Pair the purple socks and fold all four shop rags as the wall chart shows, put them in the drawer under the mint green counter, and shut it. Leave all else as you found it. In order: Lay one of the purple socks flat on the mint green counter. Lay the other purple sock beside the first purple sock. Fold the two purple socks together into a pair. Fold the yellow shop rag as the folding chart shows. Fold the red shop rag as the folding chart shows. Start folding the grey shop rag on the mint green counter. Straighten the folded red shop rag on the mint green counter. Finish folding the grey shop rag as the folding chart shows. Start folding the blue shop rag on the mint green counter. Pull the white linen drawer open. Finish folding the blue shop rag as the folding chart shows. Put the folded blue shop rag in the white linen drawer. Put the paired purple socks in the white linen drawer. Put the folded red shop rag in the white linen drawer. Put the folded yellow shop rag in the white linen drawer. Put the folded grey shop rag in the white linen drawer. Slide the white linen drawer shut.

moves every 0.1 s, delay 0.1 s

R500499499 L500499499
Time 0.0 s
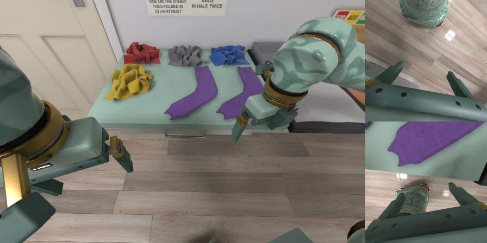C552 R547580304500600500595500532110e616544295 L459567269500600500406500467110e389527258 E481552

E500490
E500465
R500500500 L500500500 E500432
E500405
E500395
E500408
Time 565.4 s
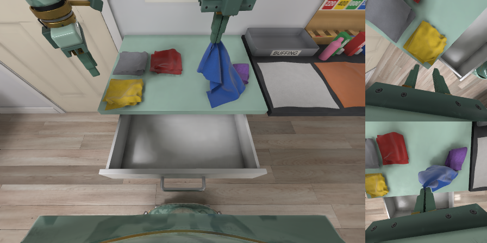C560 R518555345495599513599503513002e580501296 L431573334500600500545500411035e382519280 E500560

R474522499501497503500 L493500494500505500500
R474524499500497502500 L494500494500504500500
R473525499500497502500 L494500494500504500500
R472525499501497503500 L495500495500503500500
R472525499501497503500 L496500496500503500500
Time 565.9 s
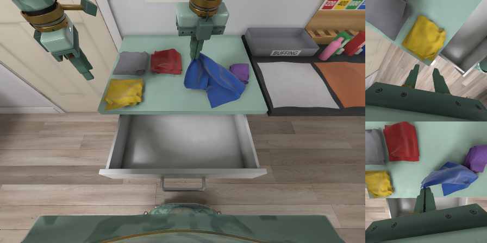C560 R505568345491599513598507518002e572509301 L428573331500600500538500408035e379520277 E500560

R472525499501497502500 L497500497
R474524499501498502500 L498500498500501500500
R474523498501498503500
R474522499501498503500 L500499499
R472522499500498503500
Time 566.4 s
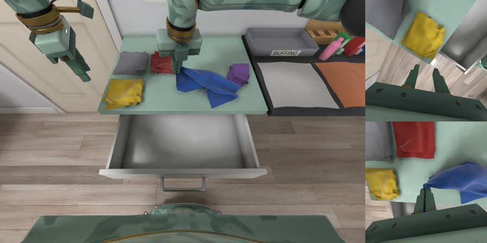C560 R491581344486598513597511522002e562518305 L426574330500600500536500407035e378520276 E500560

R471523498500498502500
R472522498501498502500
R474522498501499503500
R477519498501499503500
R480516498501499502500
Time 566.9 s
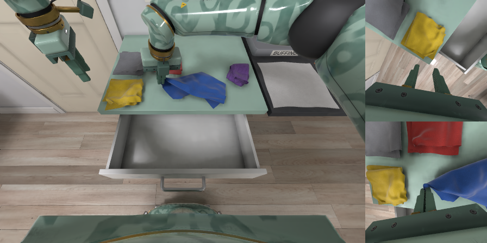C560 R476593344482598513596514525002e550527306 L426574330500600500536500407035e378520276 E500560

R486511499
R491507499
R496503499500500501500
hold
hold
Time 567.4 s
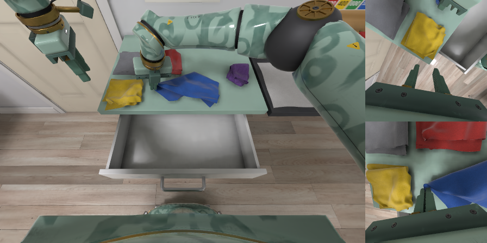C560 R469599344480597513595516526002e544532305 L426574330500600500536500407035e378520276 E500560

R500499500500499500510
R500499500500499500506
hold
hold
R500499499500500500506
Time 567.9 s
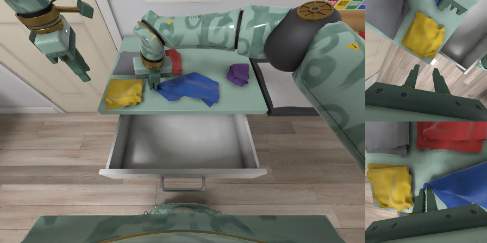C560 R469599344480597513595516526006e544532305 L426574330500600500536500407035e378520276 E500560

hold
hold
hold
R500499500500500500506
hold
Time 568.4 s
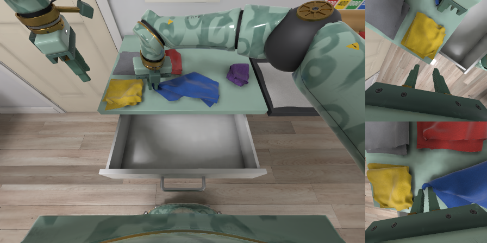C560 R469599344480597513595516526017e544532305 L426574330500600500536500407035e378520276 E500560

hold
R500495499500501500500
R499490499500502500503
R499484499499504499500
R498481499498505499500
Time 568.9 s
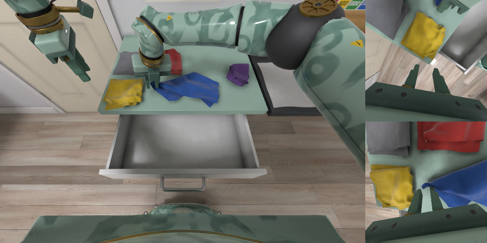C560 R469596344480597513596516524021e544531305 L426574330500600500536500407035e378520276 E500560

R498480499498506499500
R499483498498507499500
R501488498498507499500
R503492497498508499503
R507494497497510499500
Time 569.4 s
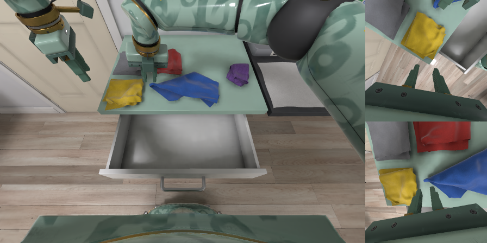C560 R469588343483598511598515512021e541526304 L426574330500600500536500407035e378520276 E500560

R510495496497511500500
R513495495497513500500
R516495495497514500500
R518495494497515499500
R519496494496516499500
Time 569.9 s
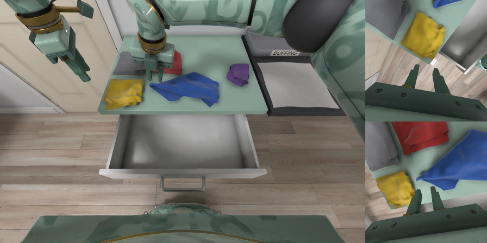C560 R475586341486599509598515489024e546523305 L426574330500600500536500407035e378520276 E500560

R520497493496517500503
R521497493497517500500
R522497493497517499500
R522497493497517499500
R521498493497517499500
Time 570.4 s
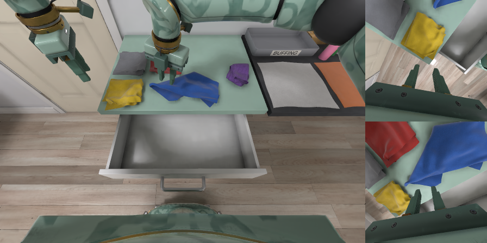C560 R486584338490599507591512459027e555520305 L426574330500600500536500407035e378520276 E500560

R521498494497517500500
R520498494497517500500
R519499494497516499500
R517500494497515499500
R517502494498516499500
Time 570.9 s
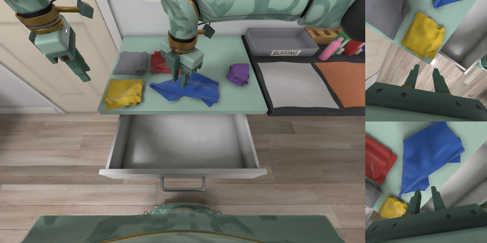C560 R496584335493600505574509434027e565519305 L426574330500600500536500407035e378520276 E500560

R519503494498517499500
R520505494498518499500
R520507494498518499500
R520508494498518499500
R520509494498519499500
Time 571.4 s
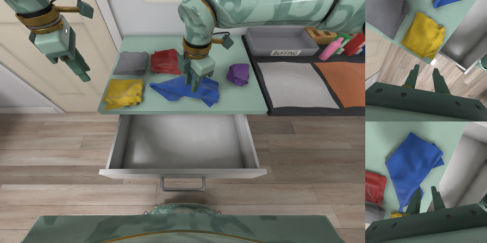C560 R506586332496600503550505413027e573520304 L426574330500600500536500407035e378520276 E500560

R520509494498519499500
R520510494498518499500
R518510494498516499500
R517509495499515499500
R515508495499514499500
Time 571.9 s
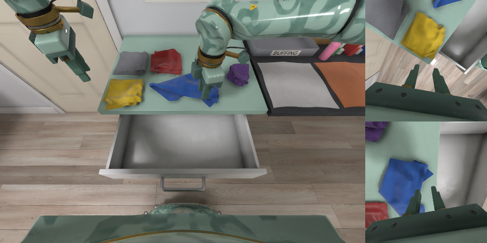C560 R516592329498600501520501402027e582523302 L426574330500600500536500407035e378520276 E500560

R513507496499512499500
R510506496499510499500
R507504497500507499500
R505503498500504499500
hold
